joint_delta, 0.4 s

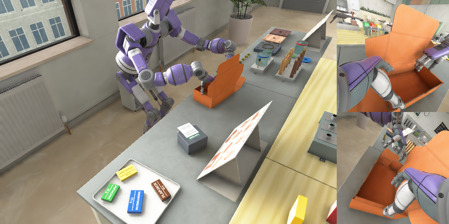R joints 95 32 -58 86 81 -69 -27, 582 -54 95, 2 1 -100, 34 94 1, 71, tips 15 3 124, 23 89 126, 7 90 126, -10 40 66. L joints 71 42 -25 86 89 -68 15, 578 159 115, -24 -68 -69, -95 29 5, 94, tips 15 8 124, 24 -99 126, 6 -102 125, -10 -40 66. Torso joints 324. Base. Camera 1163 -1182 925, -49 61 -62, 79 61 -3

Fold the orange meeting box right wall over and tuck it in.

R497502502500502502497502t501498499i500500500m500500500r500500499 L500499499501498501502500t500501500i500497499m500500500r500500500 B499533468
